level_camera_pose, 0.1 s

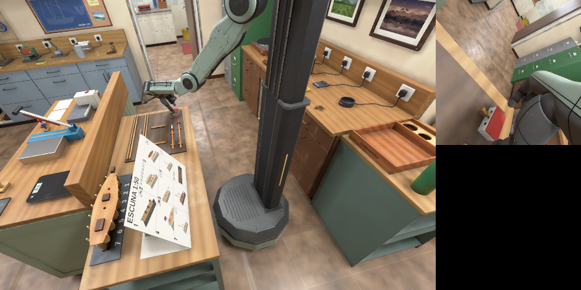R -364 730 1196, 42 91 3, -9 0 100, 46, tips 19 12 149, 20 101 150, 8 53 89, -14 48 80. Base. Camera 796, -5 68 73, 100 7 0
R409683549542591503491500600046t500500500i500500500m500500500r500500500 B500500500

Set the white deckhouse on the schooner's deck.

R410687549542591504491500600046t499500500
